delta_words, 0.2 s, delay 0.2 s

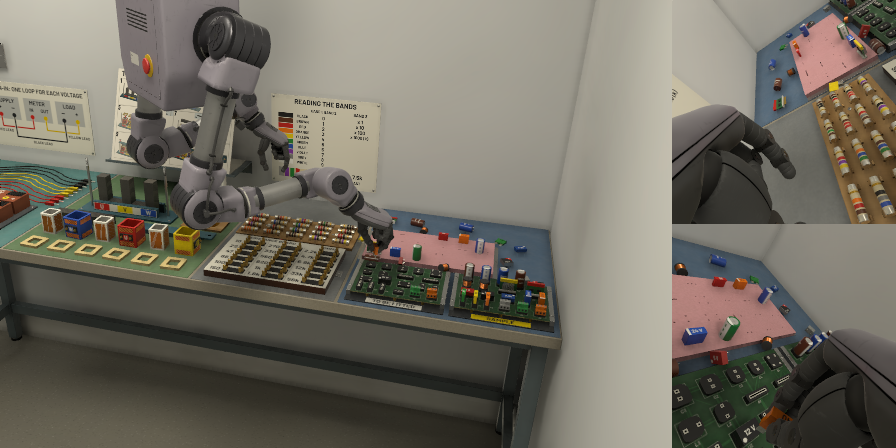R 122 737 1454, 8 100 4, 96 -9 27, 0, tips 15 39 123, 21 54 125, 5 54 125, -12 43 56, -28 40 51. L -163 687 1872, 0 100 0, -100 0 1, 23, tips 15 -20 124, 23 -72 126, 5 -43 74, -11 -40 66, -27 -38 59. Base. Camera 844, 1 42 91, 100 -3 0

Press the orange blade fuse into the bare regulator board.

R right 12 down 19 near 19 tipaway 1 cw 16 tipright 2t506537479i498474485m500481488r500500500l500500500 L right 0 tipaway 0 open 1t500500500i500500500m500500500r500500500l500500500 B500500500
